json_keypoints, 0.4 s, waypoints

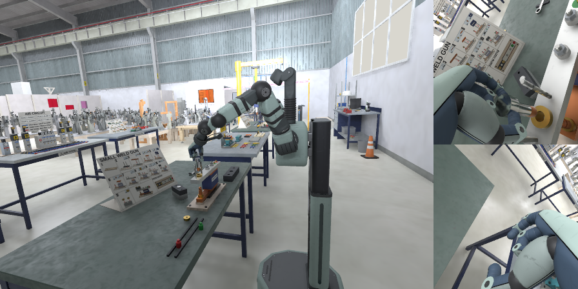R 510 -408 314, 0 0 -100, 98 -20 0, 26, tips 13 13 91, 13 66 91, 5 37 62, -8 34 55. L 485 361 230, 1 -1 -100, -86 51 -1, 12, tips 15 -22 91, 15 -55 92, 6 -38 53, -8 -35 47. Base. Camera 50 1348 518, 31 -93 -19, -95 -31 -6
{"right": {"points": [509.8, -407.4, 433.9, 487.7, -403.3, 313.8, 532.6, -412.3, 313.9], "thumb": [13.1, 12.8, 90.6], "index": [13.2, 65.8, 91.1], "middle": [5.2, 36.6, 62.1], "ring": [-8.4, 33.8, 55.5]}, "left": {"points": [484.0, 361.5, 350.4, 471.0, 369.1, 230.3, 498.8, 352.6, 230.6], "thumb": [14.5, -21.7, 90.8], "index": [14.6, -55.1, 91.9], "middle": [5.6, -38.0, 52.8], "ring": [-8.3, -35.4, 46.9]}, "base": [0.0, 0.0, 0.000]}

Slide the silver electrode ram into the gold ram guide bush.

{"right": {"points": [509.2, -407.9, 433.9, 487.1, -403.7, 313.9, 532.1, -412.8, 314.0], "thumb": [12.7, 12.5, 90.6], "index": [13.1, 65.8, 91.0], "middle": [5.2, 37.0, 62.0], "ring": [-8.4, 33.8, 55.6]}, "left": {"points": [485.9, 358.2, 337.4, 476.1, 366.6, 217.6, 493.3, 356.4, 217.2], "thumb": [15.2, -30.9, 87.2], "index": [16.9, -44.9, 87.3], "middle": [5.6, -37.5, 53.4], "ring": [-8.3, -35.0, 47.6]}, "base": [-0.1, -0.2, 0.000]}
